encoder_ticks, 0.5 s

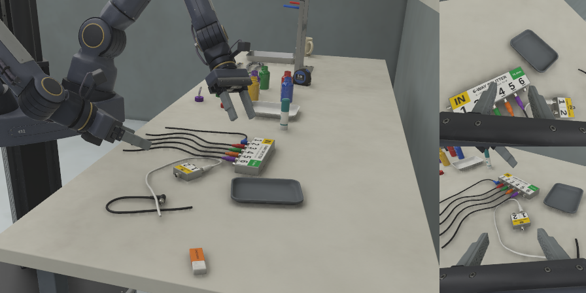R joints -10 56 3 90 59 42 53, 514 98 109, 2 85 -53, 100 -1 2, 80. L joints 40 23 16 112 102 0 51, 525 379 123, 67 -2 -74, 10 -99 11, 51. Torso joints 508. Camera 1427 -300 483, -77 52 -37, 56 83 2
1937,2682,2078,3067,2716,2524,2648,80,2500,2315,2227,3324,3205,2045,2623,51,508

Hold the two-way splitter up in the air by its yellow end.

1841,2857,2021,2820,2622,2606,2782,77,2286,2411,2165,3199,3281,1853,2722,46,508
